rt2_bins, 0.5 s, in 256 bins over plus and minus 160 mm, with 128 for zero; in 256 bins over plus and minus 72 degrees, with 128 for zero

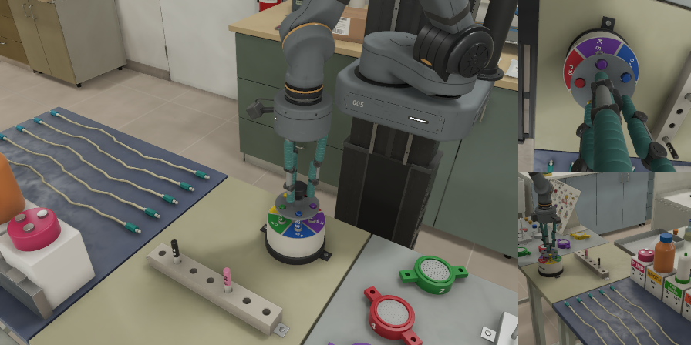R 381 -39 147, 0 0 -100, 55 83 0, 34. Camera 952 271 657, -66 -47 -59, -57 82 -1

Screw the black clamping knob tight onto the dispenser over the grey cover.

0 128 128 128 128 128 128 156
